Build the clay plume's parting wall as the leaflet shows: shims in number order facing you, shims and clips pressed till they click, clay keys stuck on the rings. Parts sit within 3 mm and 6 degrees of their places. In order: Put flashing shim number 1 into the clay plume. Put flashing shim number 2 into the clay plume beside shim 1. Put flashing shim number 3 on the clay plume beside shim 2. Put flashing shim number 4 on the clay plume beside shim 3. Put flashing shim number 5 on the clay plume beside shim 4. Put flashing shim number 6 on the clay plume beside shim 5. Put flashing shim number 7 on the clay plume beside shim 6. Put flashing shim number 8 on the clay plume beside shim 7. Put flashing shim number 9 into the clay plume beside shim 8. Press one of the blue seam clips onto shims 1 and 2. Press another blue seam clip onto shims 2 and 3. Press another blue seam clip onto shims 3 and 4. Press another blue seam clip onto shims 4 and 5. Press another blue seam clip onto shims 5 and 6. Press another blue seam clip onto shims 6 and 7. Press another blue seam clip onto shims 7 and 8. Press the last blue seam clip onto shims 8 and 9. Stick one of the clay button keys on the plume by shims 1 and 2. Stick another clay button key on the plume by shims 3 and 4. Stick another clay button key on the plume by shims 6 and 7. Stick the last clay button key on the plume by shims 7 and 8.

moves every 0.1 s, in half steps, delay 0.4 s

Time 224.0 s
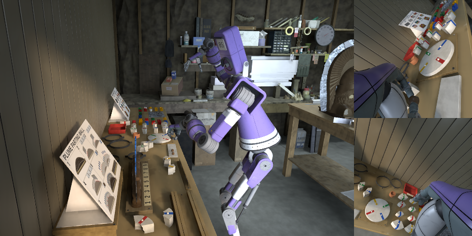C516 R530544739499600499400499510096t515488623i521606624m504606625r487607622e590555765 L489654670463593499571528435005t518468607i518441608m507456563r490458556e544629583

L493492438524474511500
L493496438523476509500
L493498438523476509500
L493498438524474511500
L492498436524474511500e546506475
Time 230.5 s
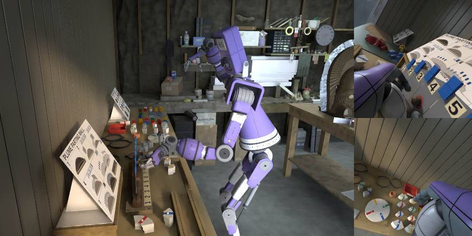C516 R530544739499600500400499510096t515488623i521606624m504606625r487607622e590555765 L452641544408534480479501598029t516483607i517425607m507455570r490460563e564637572

L533502540476526492500
L528502544477526491500
L524500549475526490500e533488467
L520500549475526490500
L517502551475528490500
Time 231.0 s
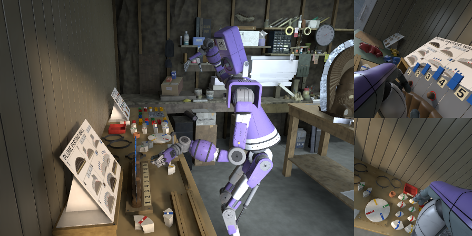C516 R530544739499600499400499510096t515488623i521606624m504606625r487607622e590555765 L467641552408537488494516598022t516479607i517427608m507457574r490460566e581639567

L513502553475528490500
L510502553477526491500
L509502551477526491500e501486473
L509500551475526490500e498484471
L510500553476526489500e495486474
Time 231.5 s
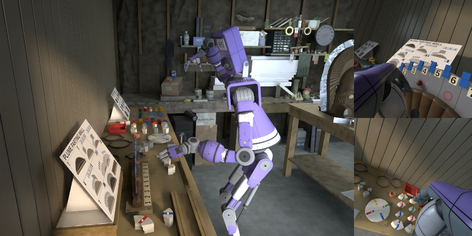C516 R530544739499600499400499510096t515488623i521606624m504606625r487607622e590555765 L473641566410544502521538590022t516479607i517427608m507457574r490460566e590636559

L509500554477526491500e492486477
L508502552476526492500
L508502552476526489500
L510502553476526489500
L509500554476526489500
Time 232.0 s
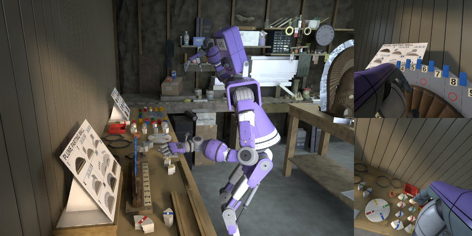C516 R530544739499600500400499510096t515488623i521606624m504606625r487607622e590555765 L476642581417554511545554571022t516479607i517427608m507457574r490460566e590633552

L510500556476528489500e473486480
L509500554475528490500e468484480
L509500554476526492500e467486486
L509500554477526491500
L509500554476526489500
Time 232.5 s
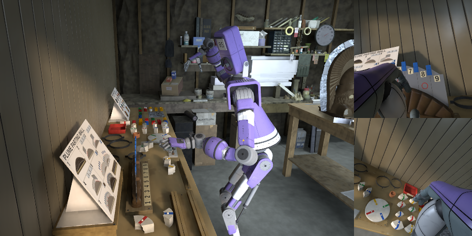C516 R530544739499600500400499510096t515488623i521606624m504606625r487607622e590555765 L479643596426565517565563544022t516479607i517427608m507457574r490460566e586630548

L509500554476526489500
L509502554476526489500
L508500557476528489500
L507500555476526489500
L510500556476526489500e445490511
